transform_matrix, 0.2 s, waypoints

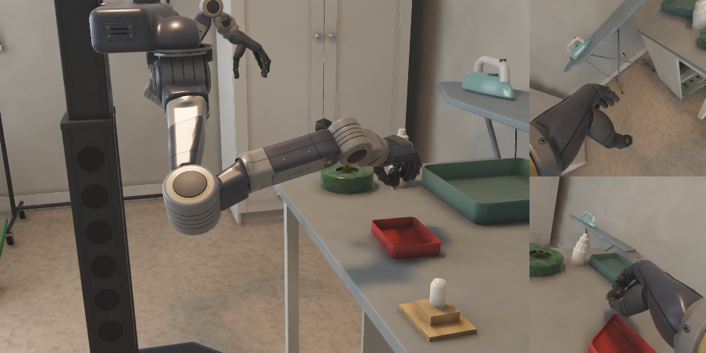R 510 -277 923, 31 42 -85, 82 33 47, 18, tips 15 31 124, 21 64 125, 4 64 126, -12 58 122, -28 60 109. L 348 447 1048, 0 0 -100, -100 0 0, 73, tips 15 -3 124, 21 -91 125, 4 -91 125, -12 -92 122, -28 -93 108. Base. Camera -3 -1386 1312, 20 93 -31, 98 -21 -2
right matrix: -0.476 0.821 0.314 0.510 0.845 0.329 0.421 -0.277 0.242 0.466 -0.851 0.923; gripper: 0.018; thumb: 0.015 0.031 0.124; index: 0.021 0.064 0.125; middle: 0.004 0.064 0.126; ring: -0.012 0.058 0.122; little: -0.028 0.060 0.109
left matrix: 0.001 -1.000 -0.003 0.348 -1.000 -0.001 -0.002 0.447 0.002 0.003 -1.000 1.048; gripper: 0.073; thumb: 0.015 -0.003 0.124; index: 0.021 -0.091 0.125; middle: 0.004 -0.091 0.125; ring: -0.012 -0.092 0.122; little: -0.028 -0.093 0.108
base: 0.000 0.000 0.000

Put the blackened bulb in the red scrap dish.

right matrix: -0.353 0.860 0.368 0.509 0.888 0.184 0.422 -0.304 0.295 0.476 -0.829 0.919; gripper: 0.003; thumb: 0.016 0.042 0.121; index: 0.021 0.057 0.124; middle: 0.004 0.061 0.124
left matrix: 0.001 -1.000 -0.002 0.348 -1.000 -0.001 -0.002 0.447 0.002 0.002 -1.000 1.048; gripper: 0.074; index: 0.021 -0.092 0.125; little: -0.028 -0.094 0.107
